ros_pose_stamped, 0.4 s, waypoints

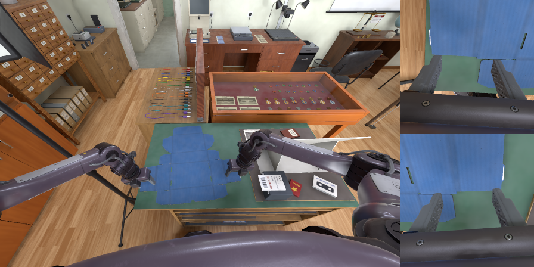R 419 -221 71, 0 15 -99, -1 -99 -15, 65. L 424 224 72, 0 -15 -99, -1 -99 15, 65. Base. Camera 131 -10 786, 63 -8 -78, -12 -99 0
right_pose: {position: {x: 0.4189, y: -0.2212, z: 0.0714}, orientation: {x: -0.997, y: 0.004, z: 0.000, w: 0.073}}
right_gripper: {position: 0.0650}
left_pose: {position: {x: 0.4236, y: 0.2236, z: 0.0718}, orientation: {x: 0.997, y: -0.007, z: 0.000, w: 0.074}}
left_gripper: {position: 0.0652}
base: {forward: 0.0000, left: 0.0000, turn_left: 0.000}

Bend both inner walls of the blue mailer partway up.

right_pose: {position: {x: 0.4196, y: -0.2475, z: 0.0454}, orientation: {x: -0.996, y: 0.004, z: -0.001, w: 0.086}}
right_gripper: {position: 0.0500}
left_pose: {position: {x: 0.4248, y: 0.2496, z: 0.0458}, orientation: {x: 0.996, y: -0.006, z: -0.002, w: 0.087}}
left_gripper: {position: 0.0502}
base: {forward: 0.0007, left: 0.0000, turn_left: 0.000}
